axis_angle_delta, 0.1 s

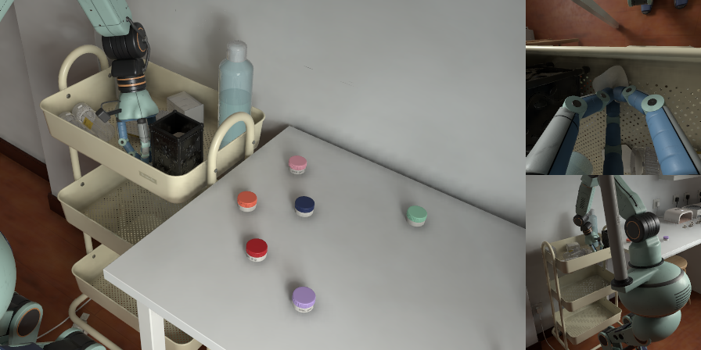R 382 -90 2, -22 -31 -92, 53 76 -38, 0, tips 0 -6 148, 7 3 147, -9 5 148. Base. Camera -433 -831 821, 69 37 -62, 52 -85 6

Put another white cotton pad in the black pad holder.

position: 0.4 0.5 1.5; gripper: 0.0; thumb: 0.0 1.2 -0.6; index: -1.3 -0.5 -0.8; middle: 1.6 -0.9 -0.9
base: 0.0 0.0 0.0
